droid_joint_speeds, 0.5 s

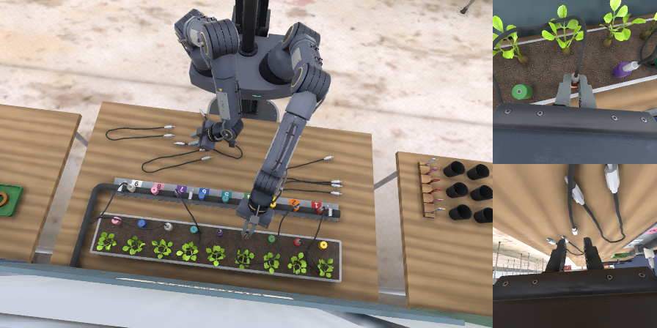R joints -42 63 -24 104 -42 59 -27, 405 -175 863, -3 -71 -71, 100 -4 0, 26. L joints -10 64 -2 57 -21 28 2, 755 75 936, 57 -18 -80, -30 -95 0, 11. Torso joints 541. Base. Camera 891 38 1957, -35 1 -94, -10 99 5

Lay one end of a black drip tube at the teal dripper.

[0.08, 0.04, -0.09, 0.11, -0.14, -0.21, 0.05, 0.76, 0.00, -0.03, 0.00, 0.03, 0.00, -0.03, 0.00, 0.78, 0.001, 0.000, 0.000, 0.000]
